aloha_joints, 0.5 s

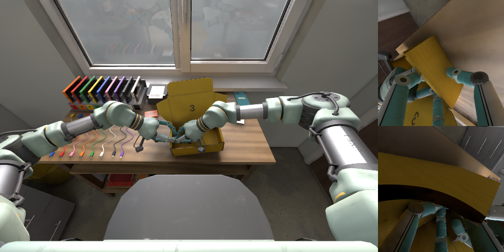R joints 83 28 -106 104 -102 38 163, 459 49 16, 3 66 -75, 14 74 65, 0, tips 0 -1 145, 2 8 146, -8 5 146. L joints 62 49 -74 110 -100 59 127, 457 79 44, 6 -72 -69, -3 69 -72, 30, tips 0 20 146, 13 -19 145, -17 -19 147. Torso joints 244. Base. Head 0 49. Camera 98 -1 537, 66 0 -75, 0 -100 0
[1.079, 0.854, -1.291, 1.927, -1.746, 1.031, 2.223, 0.21, 0.000, 0.020, 0.146, 0.013, -0.019, 0.145, -0.017, -0.019, 0.147, 1.447, 0.483, -1.844, 1.823, -1.775, 0.666, 2.838, 0.00, 0.000, -0.001, 0.145, 0.002, 0.008, 0.146, -0.008, 0.005, 0.146, 0.244, 0.000, 0.000, 0.000, 0.000, 0.854]

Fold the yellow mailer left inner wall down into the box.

[1.077, 0.845, -1.306, 1.916, -1.764, 1.042, 2.238, 0.20, 0.000, 0.022, 0.146, 0.025, 0.005, 0.147, -0.018, 0.005, 0.144, 1.442, 0.473, -1.851, 1.804, -1.759, 0.681, 2.830, 0.23, 0.000, 0.019, 0.130, -0.025, -0.014, 0.121, 0.022, -0.013, 0.121, 0.243, 0.000, 0.000, 0.000, 0.001, 0.854]
